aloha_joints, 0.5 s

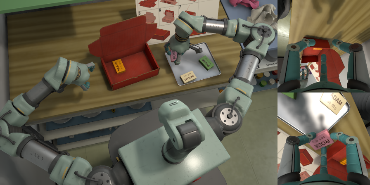R joints 95 61 -94 117 -123 109 107, 429 -316 91, 0 -1 -100, -4 100 -1, 46, tips 0 -32 146, 25 14 146, -28 16 147. L joints 84 41 -74 119 -131 98 93, 498 104 141, 30 -30 -91, 70 71 0, 53, tips 0 35 147, 30 -17 146, -30 -17 146. Torso joints 337. Base. Camera -37 176 1116, 34 -22 -91, -47 -88 4
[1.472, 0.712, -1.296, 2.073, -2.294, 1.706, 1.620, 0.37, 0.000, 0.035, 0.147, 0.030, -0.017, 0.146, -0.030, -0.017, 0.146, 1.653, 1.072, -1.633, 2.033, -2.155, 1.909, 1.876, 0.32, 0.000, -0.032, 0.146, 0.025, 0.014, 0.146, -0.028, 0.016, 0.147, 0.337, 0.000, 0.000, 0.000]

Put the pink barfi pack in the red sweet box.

[1.473, 0.711, -1.297, 2.072, -2.294, 1.707, 1.619, 0.37, 0.000, 0.035, 0.147, 0.030, -0.017, 0.146, -0.030, -0.018, 0.146, 1.679, 0.735, -1.639, 1.940, -2.141, 1.944, 1.759, 0.22, 0.000, -0.024, 0.144, 0.017, 0.010, 0.143, -0.018, 0.009, 0.143, 0.337, 0.000, 0.000, 0.000]
